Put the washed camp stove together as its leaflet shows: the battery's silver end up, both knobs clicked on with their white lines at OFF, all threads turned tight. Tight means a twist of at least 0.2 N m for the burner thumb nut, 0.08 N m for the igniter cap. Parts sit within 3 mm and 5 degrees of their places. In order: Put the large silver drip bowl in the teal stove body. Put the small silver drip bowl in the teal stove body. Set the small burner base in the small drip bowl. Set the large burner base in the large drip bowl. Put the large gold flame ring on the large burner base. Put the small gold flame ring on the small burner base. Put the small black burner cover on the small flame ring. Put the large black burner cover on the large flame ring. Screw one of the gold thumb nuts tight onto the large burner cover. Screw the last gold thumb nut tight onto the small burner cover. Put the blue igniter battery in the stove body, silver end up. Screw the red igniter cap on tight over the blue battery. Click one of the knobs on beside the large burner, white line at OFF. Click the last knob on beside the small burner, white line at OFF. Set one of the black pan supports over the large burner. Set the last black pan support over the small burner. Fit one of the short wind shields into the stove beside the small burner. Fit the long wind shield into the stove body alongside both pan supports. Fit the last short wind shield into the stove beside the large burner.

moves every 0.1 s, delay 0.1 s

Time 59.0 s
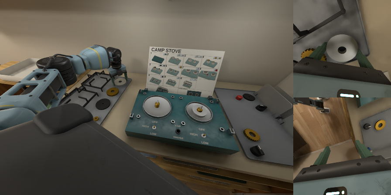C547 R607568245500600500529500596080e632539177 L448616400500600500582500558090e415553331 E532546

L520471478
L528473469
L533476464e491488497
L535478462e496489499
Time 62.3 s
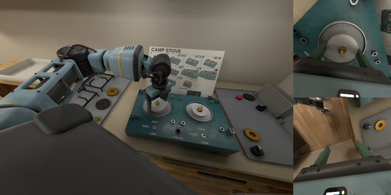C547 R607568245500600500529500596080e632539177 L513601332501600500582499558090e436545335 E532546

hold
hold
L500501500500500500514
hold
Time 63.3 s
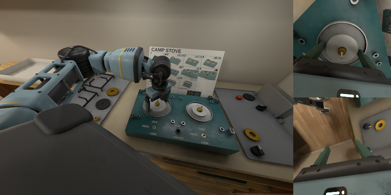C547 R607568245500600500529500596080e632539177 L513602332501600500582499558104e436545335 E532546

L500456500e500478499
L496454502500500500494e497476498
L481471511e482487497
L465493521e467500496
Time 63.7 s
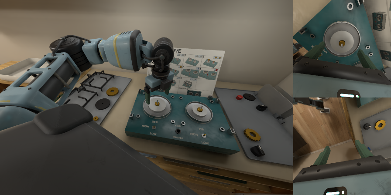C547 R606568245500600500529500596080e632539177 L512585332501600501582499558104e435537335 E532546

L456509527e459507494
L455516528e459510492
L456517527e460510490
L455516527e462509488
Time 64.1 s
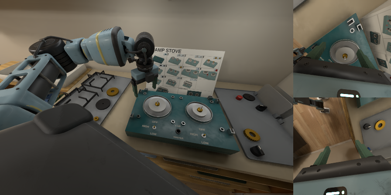C547 R607568245500600500529500596080e632539177 L495587343501600500582499558098e419539332 E532546

L455514527
L454514528
L455515528
L456515527500499501500
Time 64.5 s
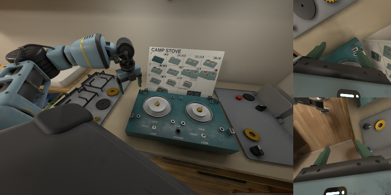C547 R607568245500600500529500596080e632539177 L475594355501600500582499558098e403543326 E532546

L456517527
L456519527
L457520526
L459520525
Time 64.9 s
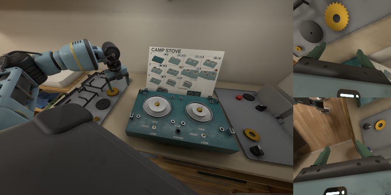C547 R607568245500600500529500596080e632539177 L455601366501600500581500558098e393547320 E532546

L467517520
L477512514
L488506507
hold
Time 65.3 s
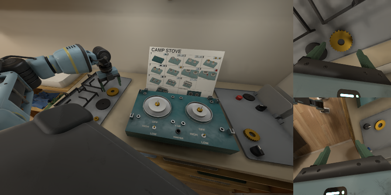C547 R607568245500600500529500596080e632539177 L440609375501600500581500558098e389549317 E532546

hold
hold
hold
L501510499e501499501
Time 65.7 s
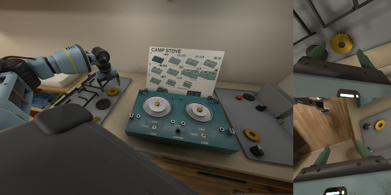C547 R607568245500600500529500596080e632539177 L439609375500600500581500558098e389549317 E532546

L501521498e501501501
L500522499
L499517500
L500509500
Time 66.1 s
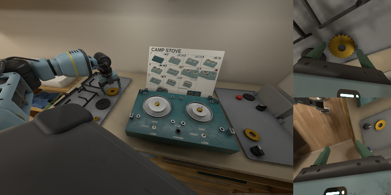C547 R607568245500600500529500596080e632539177 L439617375500600500581500558098e389549317 E532546

hold
hold
L500500500500501500466
hold
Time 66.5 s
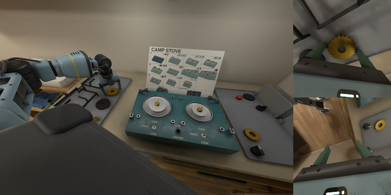C547 R607568245500600500529500596080e632539177 L439618375500600500581500558098e389550318 E532546

hold
hold
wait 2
L501493500
L503485498
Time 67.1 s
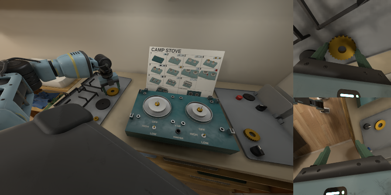C547 R607568245500600500529500596080e632539177 L439618375500600500582500558082e389550318 E532546

L512478493
L523474486
L533474481
L538477478
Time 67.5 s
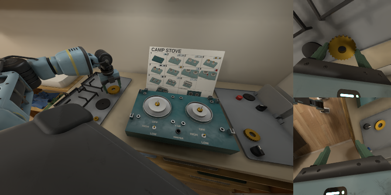C547 R607568245500600500529500596080e632539177 L445610372500600500582499558082e390548318 E532546

L539479477
L540478476e517492511
L539478476e520490512
L539479476e523491513
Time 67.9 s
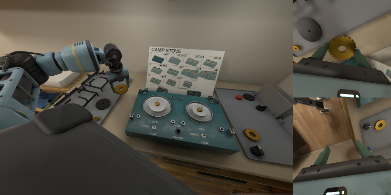C547 R607568245500600500529500596080e632539177 L462601362500600501582500558082e396546322 E532546

L539480476e524493513
L539479477e528491513
L540482476e529490512
L541485475
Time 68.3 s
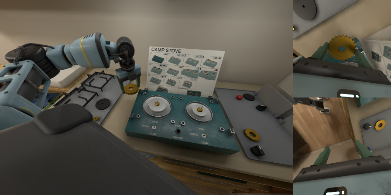C547 R607568245500600500529500596080e632539177 L479591352500600500582500558082e406542328 E532546

L542489475
L543493475
L543497475
L540499476
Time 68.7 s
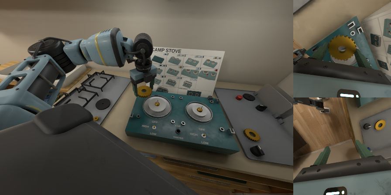C547 R607568245500600500529500596080e632539177 L498587341500600500582500558082e422539333 E532546

L532499480e531494503
L522499487
L511499493
L503500498
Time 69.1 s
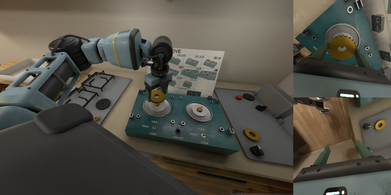C547 R607568245500600500529500596080e632539177 L512587333500600500582500558082e435538335 E532546

L500499500
hold
hold
L499508500
L499516500
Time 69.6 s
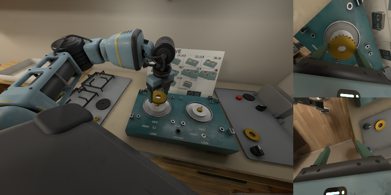C547 R607569245500600500529500596080e632539177 L513587332500600500582500558082e436538335 E532546

L499519500
L500516499
L500512499
L500509499
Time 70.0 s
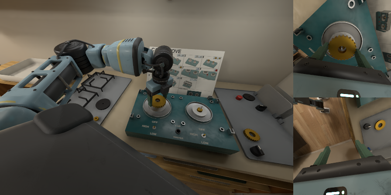C547 R607568245500600500529500596080e632539177 L513595332500600500582500558082e436542335 E532546

L500507500
L500507500
L500505500
hold
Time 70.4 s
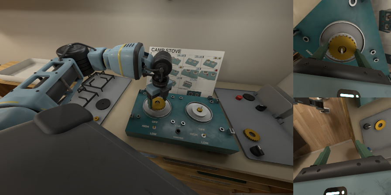C547 R607568245500600500529500596080e632539177 L513599332500600500582500558082e436544335 E532546

hold
L500501500500499500514
hold
hold
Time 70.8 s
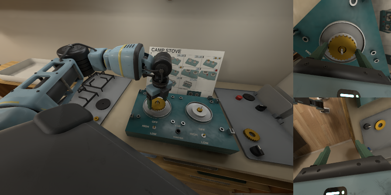C547 R607569245500600500529500596080e632539177 L513599332500600500581500558095e436544335 E532546

hold
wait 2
L500488500
L499474500
L496462500
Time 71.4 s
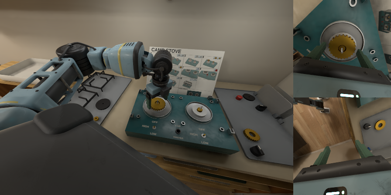C547 R607568245500600500529500596080e632539177 L513596332500600500581500558096e436543335 E532546

L491458500
L476466499e477482496
L460478499
L452484499
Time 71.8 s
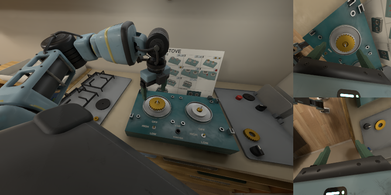C547 R607569245500600500529500596080e632539177 L505580332501600500581499558096e431535334 E532546

L452485499
L453486499
L453486499
L453486499
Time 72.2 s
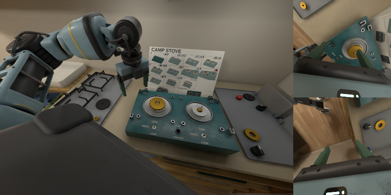C547 R607568245500600500529500596080e632539177 L484574331501600500581499558096e411535329 E532546

L455487499
L464489499
L475493499
L488496500
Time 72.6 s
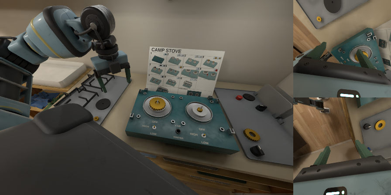C547 R607568245500600500529500596080e632539177 L467568330501600500581499558096e395536321 E532546

hold
hold
hold
E498500
E482500
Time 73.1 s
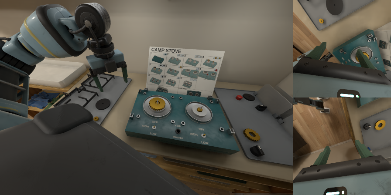C547 R607568245500600500529500596080e632539177 L465568330500600500581500558096e392537319 E532546

E452500
E420500
E397500
E392500
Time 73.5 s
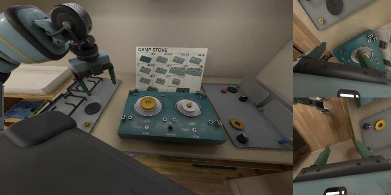C547 R603568263500600500513500599080e639539199 L449568323500600500571500571096e379537300 E522546

E406500
E438500
hold
hold
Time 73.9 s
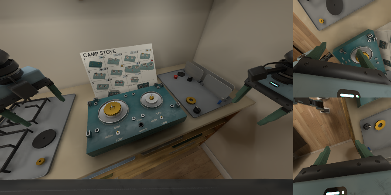C547 R580568301500600500471500596080e639539257 L415568294500600500536500593096e360537245 E498546

hold
hold
hold
hold
R497508511500500500494
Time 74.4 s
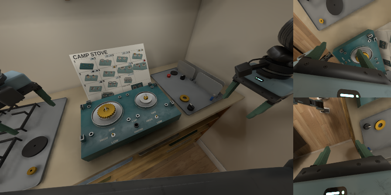C547 R577568304500600500467500595080e638539263 L413568290500600500532500595096e360537239 E496546

R494516523
R491524533
R489529540
R488530542
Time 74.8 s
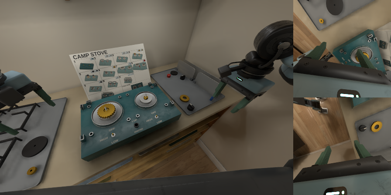C547 R574576315500600499467501595074e634541269 L413568290500600500532500595096e360537239 E496546

R488530543
R488531543e480508525
R488531543501501500500e479508524 Le500497499
R488530543e476510524
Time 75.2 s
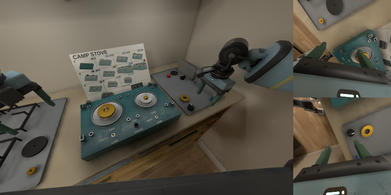C547 R568590333501600499468501595074e626545280 L413567290500600500532500595096e360537239 E496546

R488530543e474511523
R489531543e471511523
R489530541501500500500
R491522534
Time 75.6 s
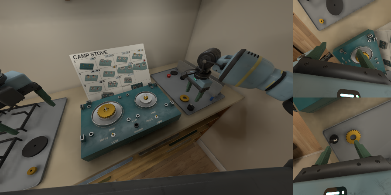C547 R563604352501600499468502595074e614550291 L413568290500600500532500595096e360536239 E496546

R493517524
R497508512
hold
hold
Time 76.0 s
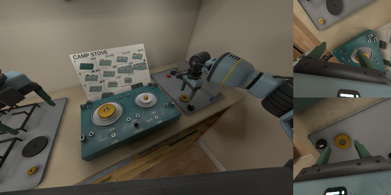C547 R561610360501600499468501595074e605553297 L413568290500600500532500595096e360536239 E496546

R500500500
hold
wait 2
R500507501
R501515501501500501500
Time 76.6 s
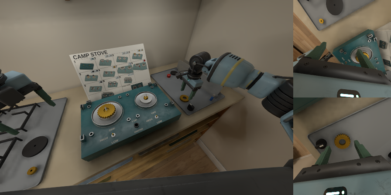C547 R561610360501600500468501595074e605553297 L413568290500600500532500595096e360536239 E496546

R501518501
R501516501
R499514500
R500510500
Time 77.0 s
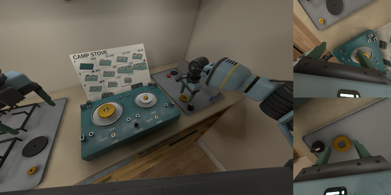C547 R561617361500600500468500595074e605557296 L413568290500600500532500595096e360536239 E496546

R500504500
hold
R500500500500500500469
hold
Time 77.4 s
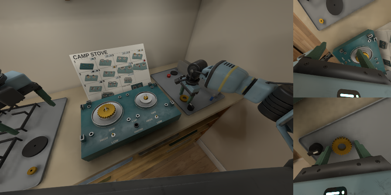C547 R561619361500600500468500595074e604558296 L413568290500600500532500595096e360536239 E496546

hold
hold
hold
hold
R499492500
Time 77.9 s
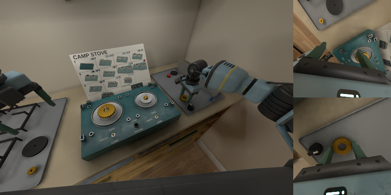C547 R561619361500600500468500595058e604558296 L413568290500600500532500595096e360536239 E496546

R497484498
R487474493
R475469487
R466467482
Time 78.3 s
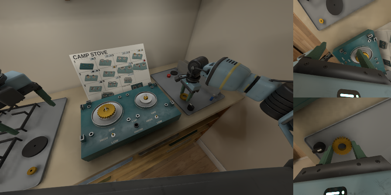C547 R558613359500600500468499595058e605555296 L413568290500600500532500595096e360536238 E496546

R461469480
R459470480499500500500
R458472481
R455475484
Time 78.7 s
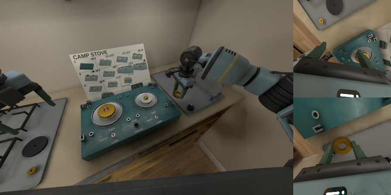C547 R542599351500600500468499595058e600550299 L413568290500600500532500595096e360536239 E496546

R452479487e469486513
R450483491
R448487494
R448491497500500499500
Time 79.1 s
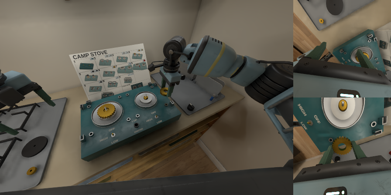C547 R521590345500600500468500595058e587544304 L413568290500600500532500595096e360536239 E496546

R450494499
R461498499
R474501499
R488502500500500501500
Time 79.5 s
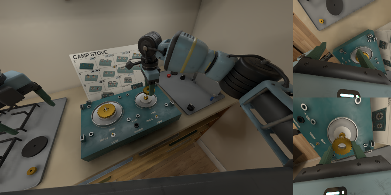C547 R501587343501600500468500595058e568542307 L413568290500600500532500595096e360536238 E496546

hold
hold
hold
hold
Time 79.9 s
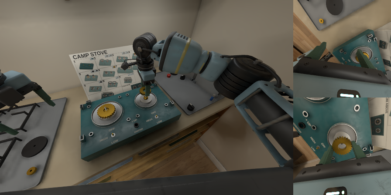C547 R497588343500600500468500595058e565543307 L413568290500600500532500595096e360536238 E496546

R501508500
R502517500501500499500
R502520499
R501516499
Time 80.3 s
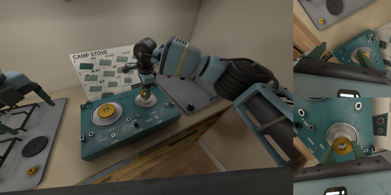C547 R498593343501600501468500595058e566544307 L413568290500600500532500595096e360536238 E496546

R501512500
R500509500
R500509500
R500508500
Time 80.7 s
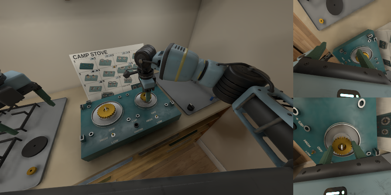C547 R498598343501600501468500595058e567548307 L413568290500600500532500595096e360536238 E496546

R500505500
hold
hold
hold
R500502500500500499514
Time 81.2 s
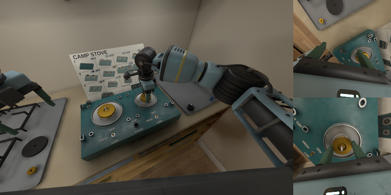C547 R498599343500600501468499595058e567549307 L413568290500600500532500595096e360536239 E496546

hold
L500500500
R500500500500500500500
hold
hold
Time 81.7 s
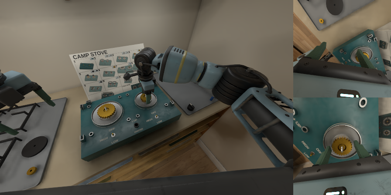C547 R498600343501600501468499595072e567549307 L413568290500600500532500595096e360536239 E496546

R500492500
R500483500
R500475500
R500473500
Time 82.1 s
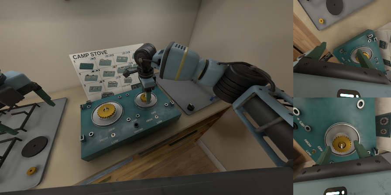C547 R498595343501600501468499595072e567547307 L413568290500600500532500595096e360536238 E496546

R500477500499500500500
R500484499
R500492499
hold
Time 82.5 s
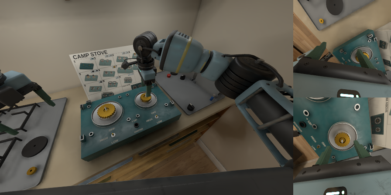C547 R498586343501600500468500595072e566542307 L413568290500600500532500595096e360536238 E496546

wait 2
R500500500500500501500 B500498504
B500494511
B499489519
B499485526
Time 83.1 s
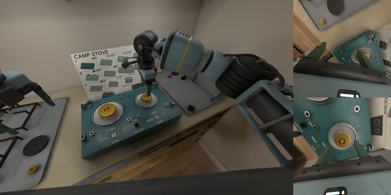C547 R498586343500600500468500595072e567542307 L413568290500600500532500595096e360536238 E496546

R501500500 B499481533
B500478540
B500475546
B499472550
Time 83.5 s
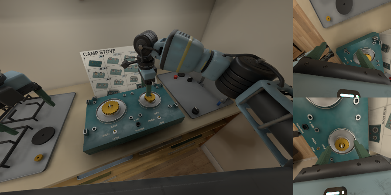C547 R498586343500600500468500595072e566542307 L413568290500600500532500595096e360536239 E496546

B499469555
B500466559
B500464563
B500463565
